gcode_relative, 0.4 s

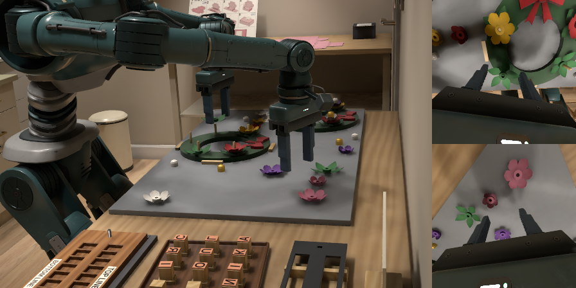R 562 -172 67, 0 0 -100, -51 -86 0, 64. L 322 141 77, 0 1 -100, -32 -95 -1, 66. Base. Camera 701 -1291 453, -25 92 -29, 97 24 -7

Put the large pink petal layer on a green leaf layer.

T1 G91 G1 X31.3 Y-61.3 Z-8.6 A-0.1 B-0.3 C-6.4 S63.6
T2 G91 G1 X0.0 Y-0.8 Z-2.2 A0.0 B0.0 C-0.4 S66.2
